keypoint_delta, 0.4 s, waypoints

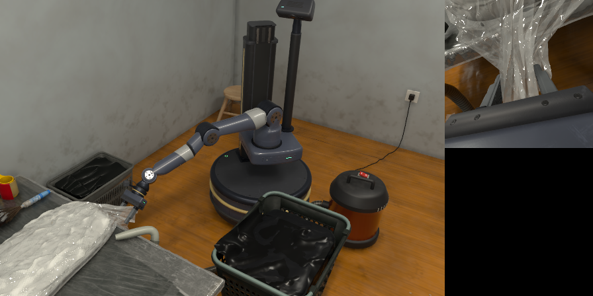R -428 1236 1429, -49 57 -66, -80 1 60, 53. Camera 1229, 1 52 86, 100 -2 0

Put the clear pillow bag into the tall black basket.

R500500500487501510513500491
